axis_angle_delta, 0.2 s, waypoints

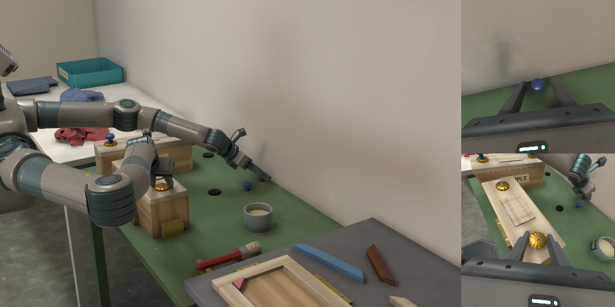R 497 -188 158, 39 58 -72, 83 -56 0, 48. L 953 -19 27, 75 -1 -66, -2 -100 0, 65. Base. Camera 1 -1757 912, 39 84 -37, 90 -43 -2

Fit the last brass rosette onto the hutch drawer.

right position: 0.0 -0.1 0.0; rotation: -0.70 0.25 -0.67 0.1; gripper: 3.8
left position: 0.0 0.0 0.0
base: 0.0 0.0 0.0
